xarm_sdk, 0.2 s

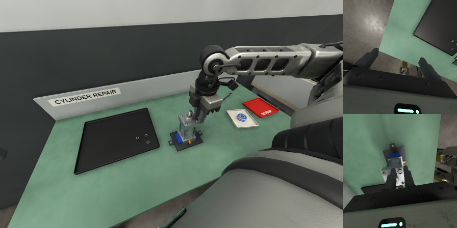R 301 -294 160, 0 0 -100, -98 19 0, 20. L 395 257 253, 0 0 -100, 0 -100 0, 110. Base. Head -33 45. Camera 108 -44 477, 59 -39 -71, -54 -84 0
right.set_servo_cartesian([301.3, -294.5, 160.2, -180.0, 0.0, -100.7])
right.set_gripper_position(154)
left.set_servo_cartesian([394.8, 256.8, 253.0, 180.0, 0.0, 0.0])
left.set_gripper_position(850)
base.move(0.0, 0.0, 0.0)
head.move(-33.0, 44.9)

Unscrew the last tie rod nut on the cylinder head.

right.set_servo_cartesian([299.7, -293.5, 160.3, -179.9, 0.0, -129.0])
right.set_gripper_position(208)
left.set_servo_cartesian([394.9, 256.8, 252.8, 180.0, 0.0, 0.0])
head.move(-32.9, 44.9)
